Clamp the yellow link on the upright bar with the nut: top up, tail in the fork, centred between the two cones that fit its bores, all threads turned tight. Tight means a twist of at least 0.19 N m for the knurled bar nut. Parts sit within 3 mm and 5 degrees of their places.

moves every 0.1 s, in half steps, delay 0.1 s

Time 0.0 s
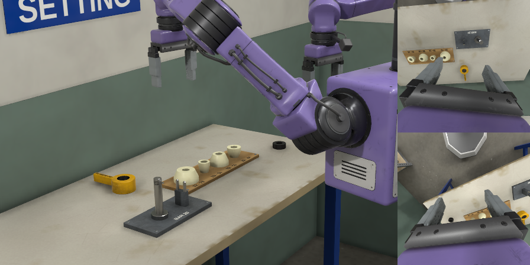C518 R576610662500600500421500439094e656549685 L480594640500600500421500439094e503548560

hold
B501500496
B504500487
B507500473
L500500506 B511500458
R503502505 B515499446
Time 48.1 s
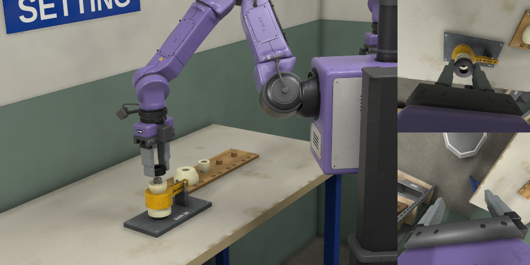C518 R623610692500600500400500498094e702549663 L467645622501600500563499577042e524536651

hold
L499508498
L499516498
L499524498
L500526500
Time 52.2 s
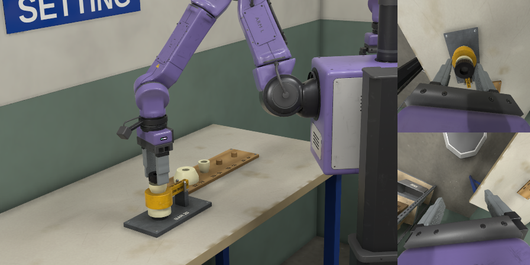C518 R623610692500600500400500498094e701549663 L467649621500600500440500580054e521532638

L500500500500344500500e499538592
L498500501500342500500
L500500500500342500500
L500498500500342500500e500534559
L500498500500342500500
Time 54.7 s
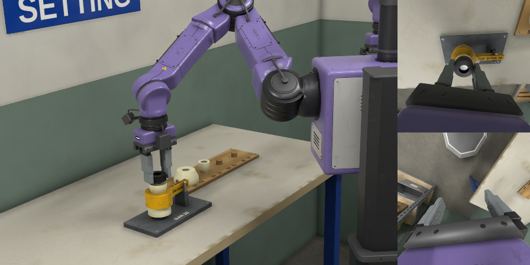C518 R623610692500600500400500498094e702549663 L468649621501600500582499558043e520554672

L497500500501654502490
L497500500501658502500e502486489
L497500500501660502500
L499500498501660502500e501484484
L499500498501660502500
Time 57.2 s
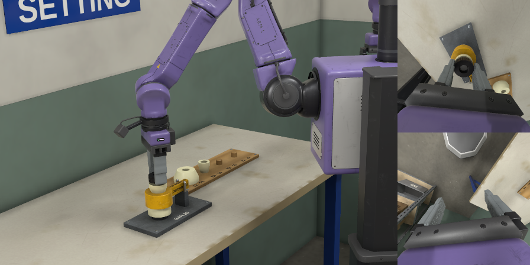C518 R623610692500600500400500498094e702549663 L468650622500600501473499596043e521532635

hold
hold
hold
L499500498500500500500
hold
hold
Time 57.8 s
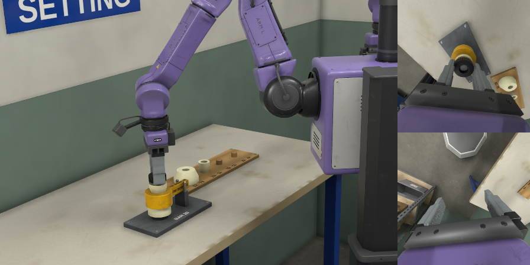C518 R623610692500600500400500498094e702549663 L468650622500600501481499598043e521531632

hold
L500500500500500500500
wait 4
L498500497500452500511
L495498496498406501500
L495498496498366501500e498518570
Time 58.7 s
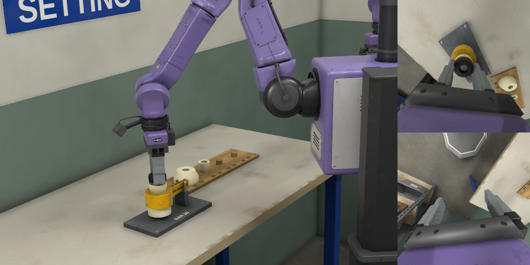C518 R623610692500600500400500498094e702549663 L468650622500600501473499596054e521531634

L499500498500350500500e499528592
L500500500500344500500e499536599
L500500500500342500500
L498500501500342500500e500538579
L500500500500342500500
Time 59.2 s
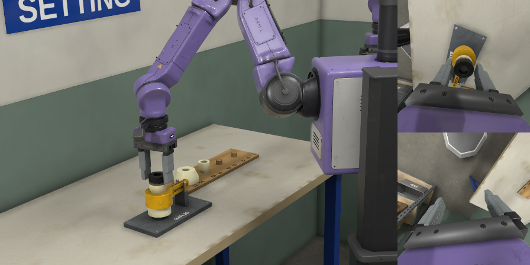C518 R623610692500600500400500498094e702549663 L467650621500600500405500531054e521537651

L500500500500342500500e499536560
L500500500500342500500
L500500500500342500500
L500500500500342500500
L500500500500342500500
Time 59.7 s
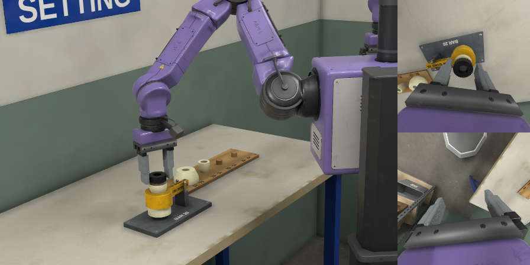C518 R623610692500600500400500498094e702549663 L467650621500600499419500442054e521542659

L499500498501342502500
L499500498501342502500e498526531
L500500500500342500500
L500500500500342500500
L500500500500342500500e499524526
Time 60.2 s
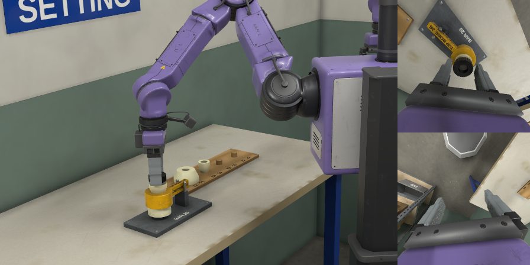C518 R623610692500600500400500498094e702549663 L467650621500600499519499402054e520548666

L500500500500342500500
L502498499500342500500e498522521
L500498500500342500500
L500500500501340502500e500520517
L500500500501340502500
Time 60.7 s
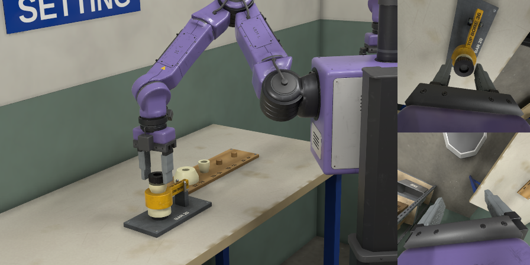C518 R623610692500600500400500498094e702549663 L467650621500600500594499467054e520551670

L500500500500340500500e499518516
L500500500500342500500
L500500500500358500460e499514513
L500500500500434500460
L496500498501524502460e500500500
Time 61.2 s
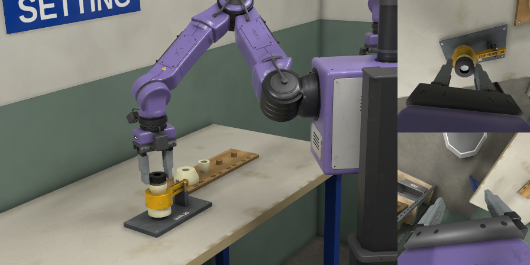C518 R623610692500600500400500498094e702549663 L467650622500600500579500562042e520554672

L498500497500598500490
L498500497500638500490e501490492
L498500497500654500490
L499500498500660500500e501484487
L499500498500660500500
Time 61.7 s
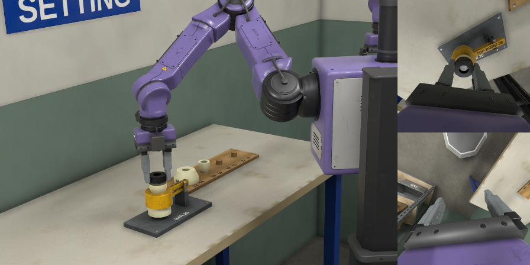C518 R623610692500600500400500498094e702549663 L467650622501600500599499515041e520553671

L499500498500662500500e500484486
L498500497500660500500
L498500497500662500500e499482481
L498500497500662500500
L498500497500662500500e501478477
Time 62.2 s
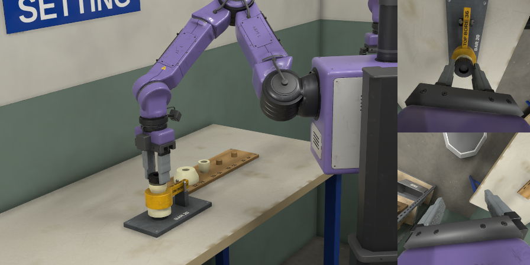C518 R623610692500600500400500498094e702549663 L467650622500600500563500422041e520549668

L498500497500662500500
L498500497500662500500e501476470
L498500497500662500500
L498500497500660500500e500472463
L498500497500660500500
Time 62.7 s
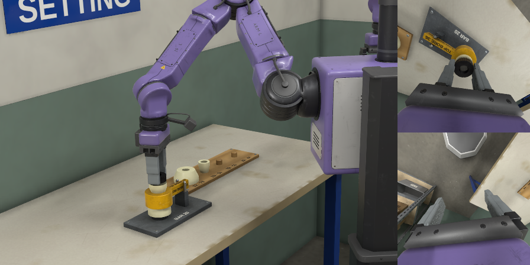C518 R623610692500600500400500498094e702549663 L467650622500600500465500406041e521545663

L498500497500660500500e499470457
L498500497500662500500
L498500497500662500500e500470448
L498500497500662500500
L498500497500662500500
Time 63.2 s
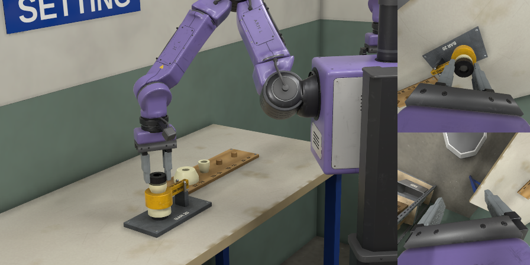C518 R623610692500600500400500498094e702549663 L467650622500600500401500483041e521539654

L498500497500662500500e500470434
L498500497500662500500
L498500497500662500500
L498500497500646500512
L498500497500570500500e497486448
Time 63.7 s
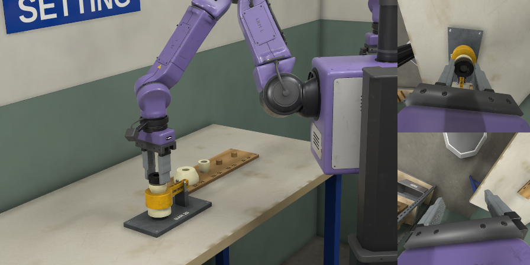C518 R623610692500600500400500498094e702549663 L467650622500600500444500583041e521532639

L498500497500478500500
L500500500500402500500
L501500502500364500500e501526580
L501500502500348500500
L500500500500344500500e500538593
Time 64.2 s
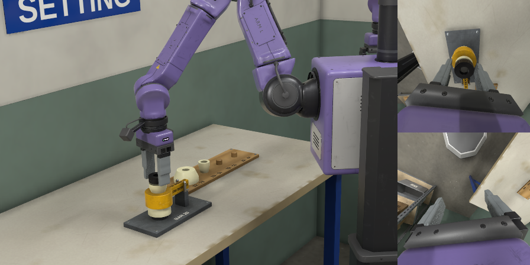C518 R623610692500600500400500498094e701549663 L467650621500600500432500573053e520533640

L498500501500342500500
L499500498500342500500
L500500500500342500500e500534559
L500500500500342500500
L500500500500342500500
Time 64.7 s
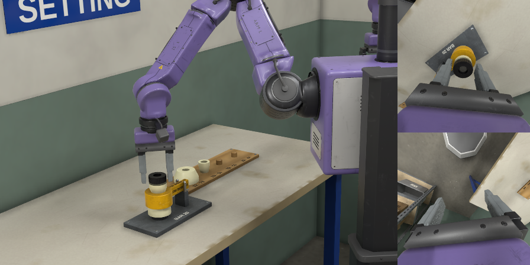C518 R623610692500600500400500498094e702549663 L467650621500600500405500469053e520541657

L500500500500342500500
L500500500500342500500
L500500500500342500500
L500498500500342500500e498526531
L500498500501342502500
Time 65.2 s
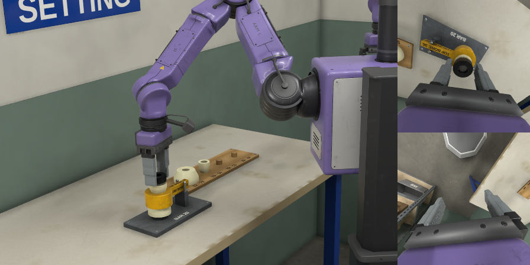C518 R623610692500600500400500498094e702549663 L467650621500600499468499405053e520545663

L500500500501342502500e499526530
L500500500500342500500
L500500500500342500500e497524524
L500500500500340500500
L500500500500340500500e498520518
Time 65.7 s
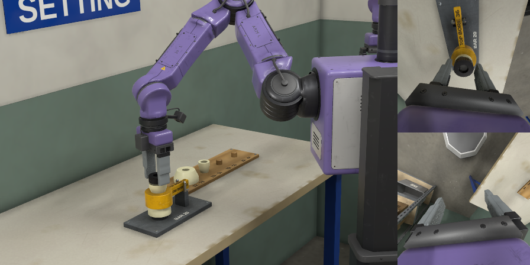C518 R623610692500600500400500498094e702549663 L467650621500600500565499424053e520549668

L500500500500340500500
L500500500500342500500e499518516
L500500500500342500500
L500500500500342500500e500516514
L502500499500348500500
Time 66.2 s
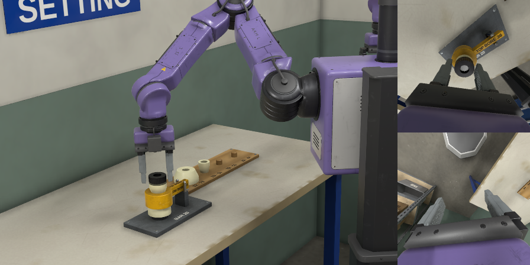C518 R623610692500600500400500498094e702549663 L467650621501600500596499528053e520553671

L500500500500388500500
L500500500500432500500
hold
hold
hold
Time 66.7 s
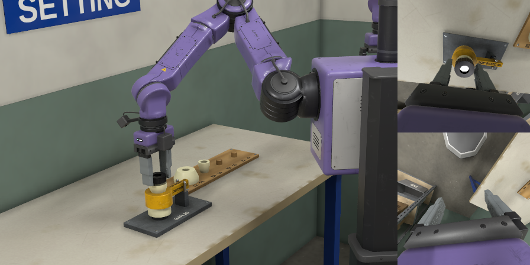C518 R623610692500600500400500498094e702549663 L467650621501600500564499577053e520554672

hold
L500498500500546500460e501500502
L500498500500594500460
L498498497500634503460e501492494
L498498497501650502490
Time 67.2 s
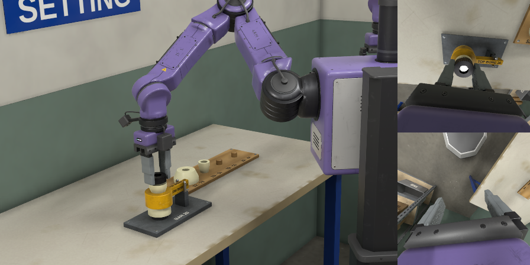C518 R623610692500600500400500498094e702549663 L467650622501600500580499560042e520554672

L498498497501656502490e501488492
L498498497501658502490
L498498497501660502500
L498498497501660502500e501482484
L499498498501660502500
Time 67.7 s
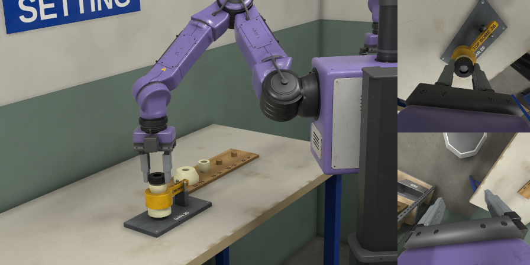C518 R623610692500600500400500498094e702549663 L467650622501600500596499473042e520551670

L498498497501658502500
L498498497501658502500e502480479
L498498497501658502500
L498500497501660502500
L498500497501660502500e501474470
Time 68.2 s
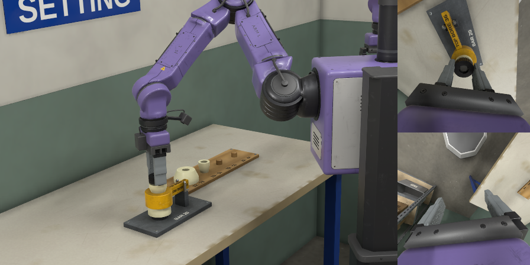C518 R623610692500600500400500498094e702549663 L467650622501600500526500403042e520548666

L498500497501660502500
L498500497500660500500
L498500497500660500500e501470460
L498500497500660500500
L498500497500658500500
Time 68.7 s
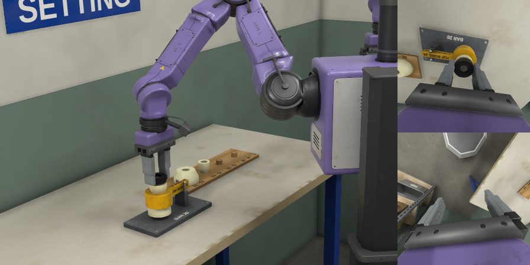C518 R623610692500600500400500498094e702549663 L467650622500600500422500437042e520541658

L498500497500658500500e500468448
L498500497500660500500
L498500497500660500500e500470441
L498500497500660500500
L498498497500660500500e500472431
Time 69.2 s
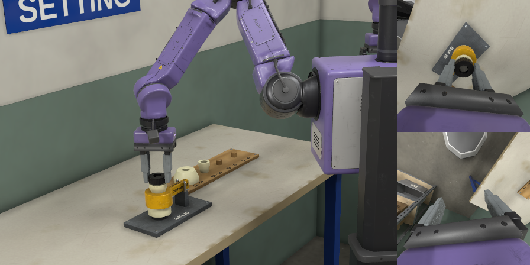C518 R623610692500600500400500498094e702549663 L467651622500600500403500525042e520537650

L498498497500660500500
L498498497500644500511e500476417
L498498497500566500500
L498498497500476500500
L498498497500400500500
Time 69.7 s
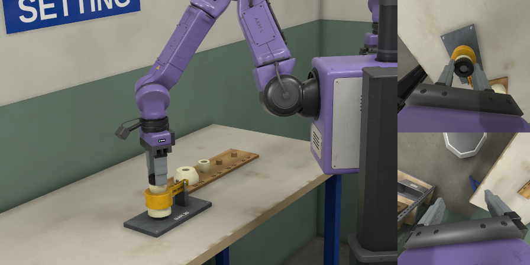C518 R623610692500600500400500498094e701549663 L467651622500600500464500593042e520532636

L498498497500362500500e501524573
L498498497500346500500e500534593
L499500498500342500500
L498500501500342500500e501538580
L500500500500342500500
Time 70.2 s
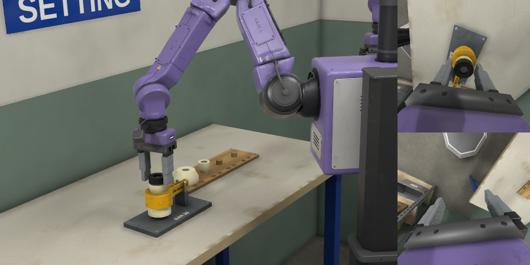C518 R623610692500600500400500498094e701549663 L467650621500600500409500540053e520536648

L500500500500342500500
L500500500500342500500e499532554
L500500500500342500500
L500500500500342500500
L500500500500342500500
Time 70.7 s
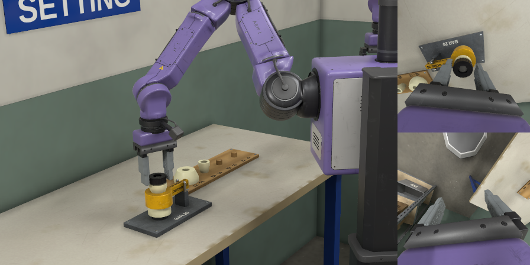C518 R623610692500600500400500498094e702549663 L467650621500600500419500442053e520542659

L500500500500342500500
L502500499500342500500
L500500500500342500500e498526528
L500500500500342500500
L500500500500340500500e498526528
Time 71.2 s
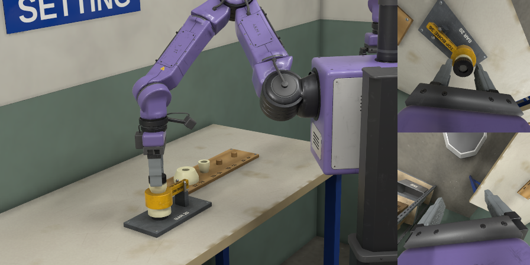C518 R623610692500600500400500498094e702549663 L467650621500600500509500400053e520546665

L500500500500340500500
L502500499500340500500e498522521
L500500500500342500500
L500500500500342500500e498520518
L500500500500342500500
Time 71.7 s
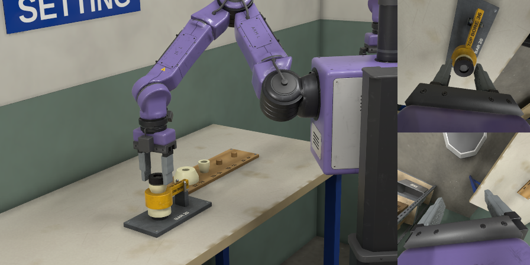C518 R623610692500600500400500498094e702549663 L467651621501600500591499458053e520551669

L500500500500342500500e499516516
L500500500500342500500
L500498500500348500500e501514512
L500498500500388500500
L500498500500432500500
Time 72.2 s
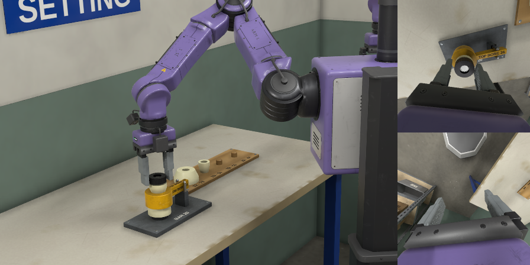C518 R623610692500600500400500498094e702549663 L467651621501600500583499556053e519554672

L500500500
hold
hold
hold
L500500500498546501460
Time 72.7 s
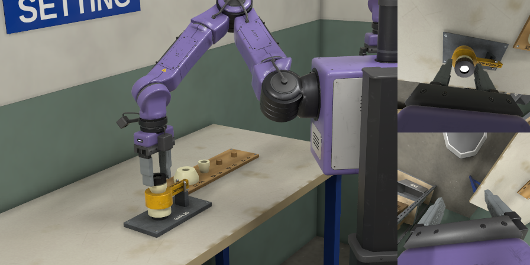C518 R623610692500600500400500498094e702549663 L467650621501600500563499578053e519555672

L500500500500592500460e500494497
L500500500500634500460
L498500497500650500490e499488491
L498500497501656502490
L498500497500658500490e501486487
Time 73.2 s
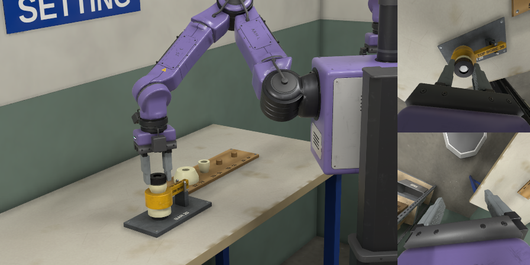C518 R623610692500600500400500498094e702549663 L467651622501600500597499524042e520553671

L498500497500660500500
L498500497500660500500e502486486
L498500497500660500500
L498500497500658500500e500482483
L498500497500658500500
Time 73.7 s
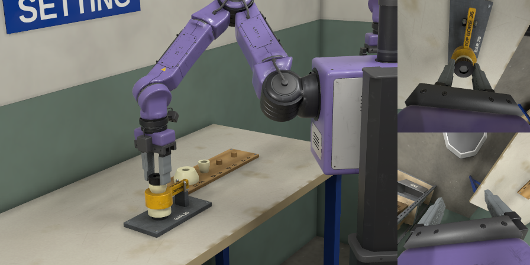C518 R623610692500600500400500498094e702549663 L467651622500600500570500428042e520550668

L498500497500658500500e499478478
L498500497500660500500
L498500497500660500500e501476470
L500500497500660500500
L500500497500658500500e502474464
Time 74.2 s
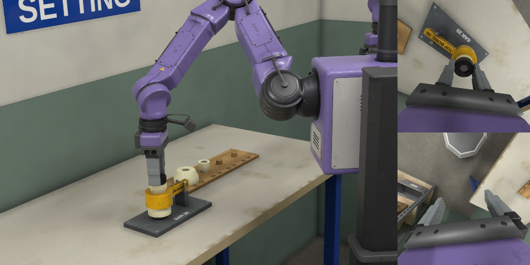C518 R623610692500600500400500498094e702549663 L467651622500600500464500407041e520545662

L500500497500658500500
L499500496500658500500e500470458
L499500496500660500500
L499500496500656500500e498470450
L499500496500640500500
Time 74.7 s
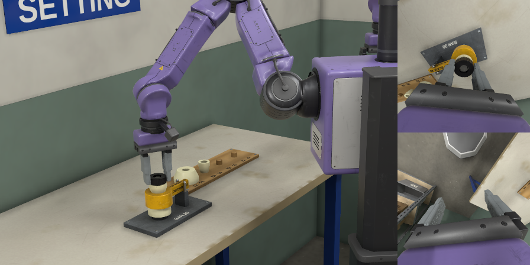C518 R623610692500600500400500498094e702549663 L467651622500600500401500484041e520539654

L498500494500622500500
L498500494500606500500e500480458
L498500494500598500500
L497500495500594500500
L497500495500592500500
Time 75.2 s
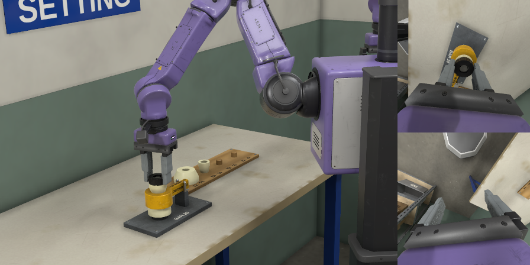C518 R623610692500600500400500498094e702549663 L468651622500600500413500549041e520536647

L497500495500592500500e500486458
L497500495500592500500
L497498495500592500500
L497498495500590500500
L495498496500570500500e498488450
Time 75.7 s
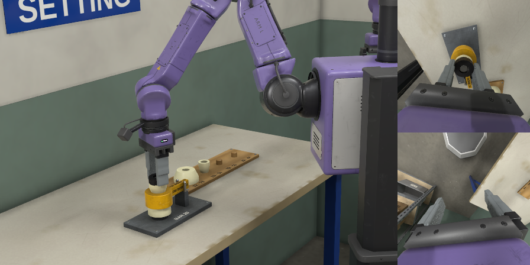C518 R623610692500600500400500498094e702549663 L468651622500600500456500590041e520533639

L495498496500544500512
L495498496500510500500
L499500498500484500500
L500500500500466500500
L501500502500458500500
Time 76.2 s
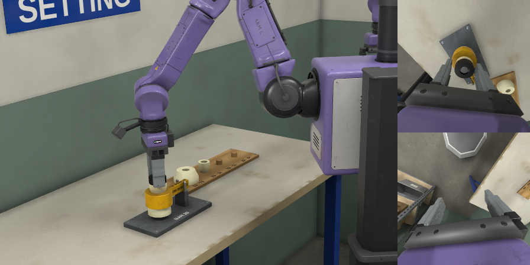C518 R623610692500600500400500498094e701549663 L467651621500600500471500596053e520532634

L501500502500454500500
L502500499500450500500
L500500500500426500500
L502500499500400500500e501516556
L500500500500378500500e499528582
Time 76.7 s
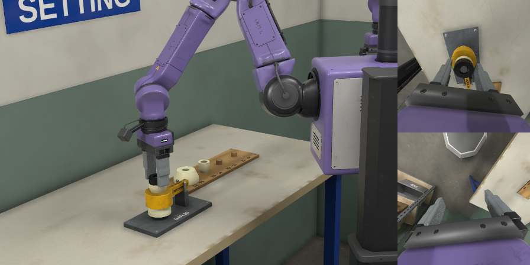C518 R623610692500600500400500498094e702549663 L467651621500600500436500577053e520533639

L500500500500378500460
L498500501500432500460
L498500501500496500460e501504512
L500500500500550500490e500494486
L500500500500578500490
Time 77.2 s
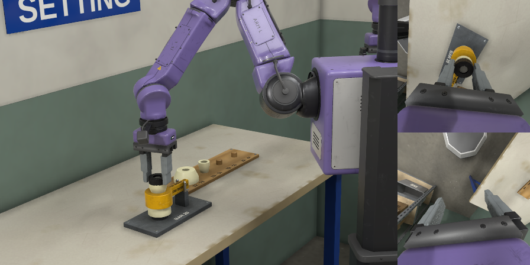C518 R623610692500600500400500498094e702549663 L467651621500600500412500547042e520536647

L500500500500590500490
L500500500500492500500
hold
hold
hold
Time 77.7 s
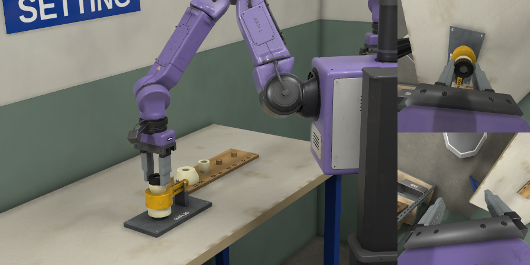C518 R623610692500600500400500498094e702549663 L467651621500600500418500557042e520535645

hold
L500500500500510500500e501502504
L500500500500524500500
L500500500500534500500
L500500500500536500500
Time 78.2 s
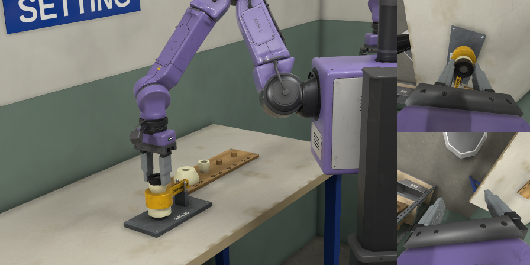C518 R623610692500600500400500498094e702549663 L467651621500600500419500559042e520535646

L500500500500526500500
hold
hold
hold
hold
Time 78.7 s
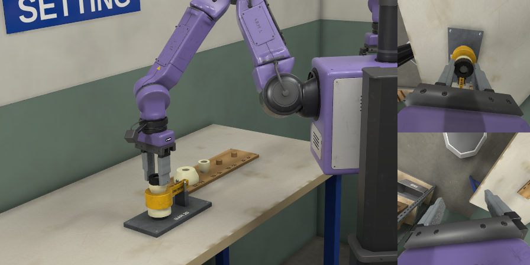C518 R623610692500600500400500498094e702549663 L467651622500600500428500569041e520534644

L500498500500504500534
L500494500
L500476500500502500500
L502452499
L514422500
